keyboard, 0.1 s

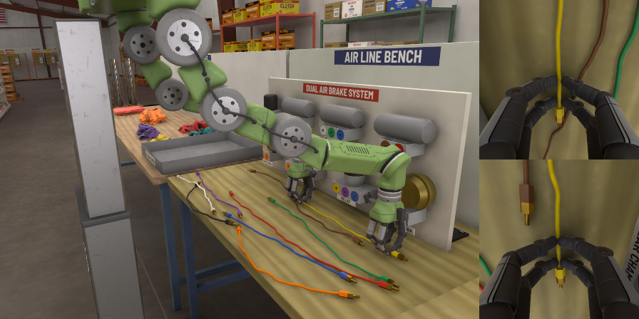R 390 548 918, 0 100 0, 91 0 42, 0, tips 18 -9 144, 18 6 143, -18 8 144, -18 -9 144. L 208 545 1291, 0 100 1, -92 0 -39, 3, tips 18 10 147, 18 -10 147, -18 -9 147, -18 11 147. Base. Camera 1360, -1 28 96, 100 4 0

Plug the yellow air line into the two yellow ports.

L> x3 thumb 0 -2 0
